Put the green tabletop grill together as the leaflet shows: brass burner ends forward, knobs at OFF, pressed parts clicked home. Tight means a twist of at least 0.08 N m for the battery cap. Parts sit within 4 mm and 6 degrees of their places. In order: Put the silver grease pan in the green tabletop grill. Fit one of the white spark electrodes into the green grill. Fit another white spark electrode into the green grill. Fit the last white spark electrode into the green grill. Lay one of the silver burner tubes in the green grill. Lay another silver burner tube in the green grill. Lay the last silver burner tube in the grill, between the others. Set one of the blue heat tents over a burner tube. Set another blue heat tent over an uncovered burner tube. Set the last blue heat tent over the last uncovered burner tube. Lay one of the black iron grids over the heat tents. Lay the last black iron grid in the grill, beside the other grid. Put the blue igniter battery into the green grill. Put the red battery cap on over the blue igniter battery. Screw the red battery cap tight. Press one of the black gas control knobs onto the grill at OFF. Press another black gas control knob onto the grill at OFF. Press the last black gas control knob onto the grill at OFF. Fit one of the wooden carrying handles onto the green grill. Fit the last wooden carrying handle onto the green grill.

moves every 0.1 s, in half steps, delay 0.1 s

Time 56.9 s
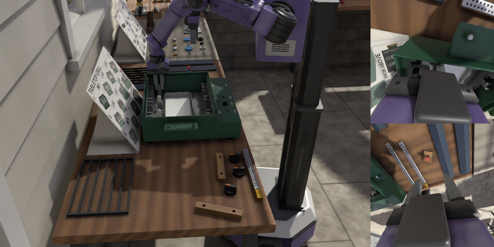C532 R509661685500600500513500599060e566559725 L468691615500600500600500506015e512579572

L500498500
hold
L501498498
L500478500
L500450500e509468484
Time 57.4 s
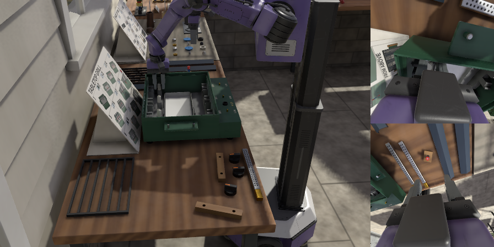C532 R509661684500600500513500599060e566559725 L468690615500600500600500506025e512578572

L500416500e516448477
L503394500e522436474
L501398498e522440476
L502418501
L500450500
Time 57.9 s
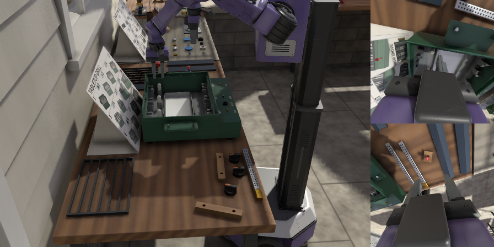C532 R509661684500600500513500599060e566559725 L468675615499600500600501506025e516569568

hold
hold
hold
hold
B499500503
